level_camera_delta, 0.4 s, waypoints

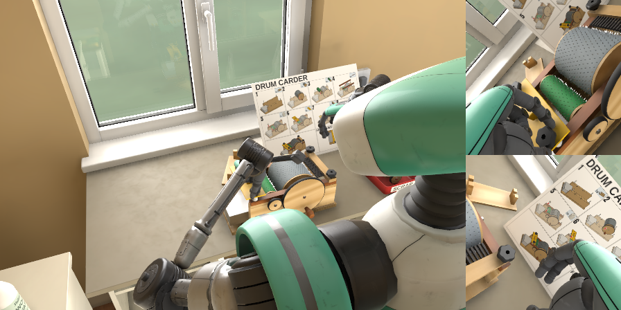R 284 641 949, 0 100 -1, -70 1 72, 36, tips 15 22 125, 24 72 125, 6 73 125, -10 40 66, -21 39 60. L 29 664 736, -3 100 -1, 6 -1 -100, 8, tips 5 -30 125, 26 -61 125, 7 -44 69, -10 -40 63, -22 -40 57. Base. Camera 1655, -3 59 80, 100 5 0

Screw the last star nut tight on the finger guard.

R500500500500500500501t500500500i500500500m501500500r500500500l500500500 L499500501500500500498t493498499i507500500m500500499r500500500l500500500 B500500500
